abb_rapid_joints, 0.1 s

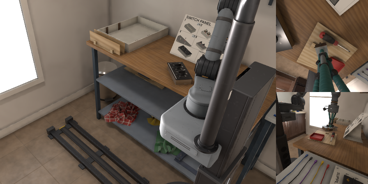R joints 63 11 27 108 -14 52 -81, 225 -478 969, 0 0 -100, -12 -99 0, 4. Torso joints 789. Base. Camera -267 805 1745, 52 -61 -60, -73 -68 5
MoveAbsJ [63.4,11.0,27.1,108.4,-13.8,51.9,-81.2], vmax, fine, tool0;
g_MoveTo 3.8;
Set_torso [789.3];
Set_base [0.0,0.0,0.0];

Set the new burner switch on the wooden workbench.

MoveAbsJ [60.6,12.2,28.5,104.3,-14.2,54.7,-70.3], vmax, fine, tool0;
g_MoveTo 0.0;
